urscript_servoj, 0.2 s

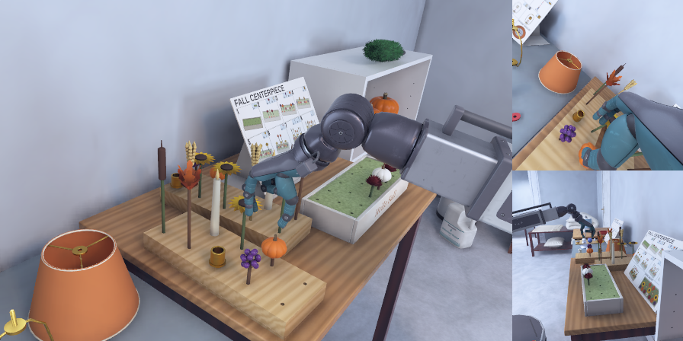R joints 10 101 76 -9 -65 14, 694 -129 189, 0 -1 -100, 92 -39 0, 50, tips 15 15 122, 24 80 123, 6 80 123, -9 32 79, -19 32 70. Torso joints 539. Base. Camera 619 522 579, 14 -89 -42, -98 -19 9
servoj([0.1787, 1.7695, 0.076, -0.1588, -1.1389, 0.2424])
rq_move(119)
set_thumb([0.015, 0.015, 0.122])
set_index([0.024, 0.080, 0.123])
set_middle([0.006, 0.080, 0.123])
set_ring([-0.009, 0.032, 0.079])
set_little([-0.019, 0.032, 0.070])
set_torso([0.539])
set_base([0.000, 0.000, 0.0000])

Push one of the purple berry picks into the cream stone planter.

servoj([0.1532, 1.7293, 0.082, -0.1687, -1.1025, 0.2738])
set_ring([-0.009, 0.031, 0.079])
set_little([-0.018, 0.032, 0.071])
